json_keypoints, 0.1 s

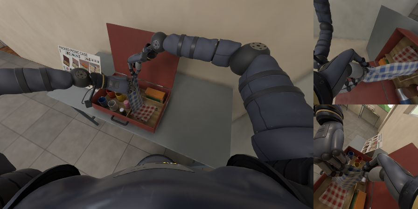R 568 95 321, -11 17 -98, 45 89 11, 0, tips 17 44 124, 25 51 126, 6 46 125, -10 43 56, -22 42 51. L 491 117 292, 58 -30 -76, 37 92 -8, 0, tips 13 -42 124, 24 -47 125, 7 -53 126, -10 -43 56, -22 -42 51. Base. Head -3 58. Camera 119 -4 725, 53 -3 -85, -5 -100 0
{"right": {"points": [580.5, 73.9, 438.3, 563.3, 85.7, 319.7, 572.3, 103.4, 321.9], "thumb": [17.1, 43.8, 124.1], "index": [24.9, 50.5, 125.8], "middle": [5.9, 46.3, 124.5], "ring": [-9.8, 42.6, 55.7], "little": [-22.0, 42.0, 50.7]}, "left": {"points": [421.6, 153.0, 383.6, 494.5, 126.7, 291.5, 487.1, 108.2, 293.1], "thumb": [12.9, -41.7, 124.3], "index": [23.9, -47.0, 124.6], "middle": [6.9, -53.0, 126.4], "ring": [-9.7, -42.8, 56.0], "little": [-21.8, -41.7, 51.2]}, "base": [0.0, 0.0, 0.000], "head": [-0.053, 1.013]}

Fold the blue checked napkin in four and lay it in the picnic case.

{"right": {"points": [580.8, 74.0, 436.5, 563.5, 85.5, 317.9, 572.7, 103.6, 320.1], "thumb": [19.6, 77.0, 105.5], "index": [17.8, 31.4, 116.9], "middle": [4.2, 31.2, 114.7], "ring": [-9.9, 42.8, 55.4], "little": [-21.4, 41.3, 51.2]}, "left": {"points": [421.1, 152.7, 381.0, 493.9, 126.4, 288.8, 486.5, 107.9, 290.3], "thumb": [20.1, -77.0, 105.3], "index": [17.8, -31.3, 116.4], "middle": [4.0, -33.4, 114.6], "ring": [-10.2, -42.4, 56.1], "little": [-21.2, -40.8, 51.8]}, "head": [-0.053, 1.011]}
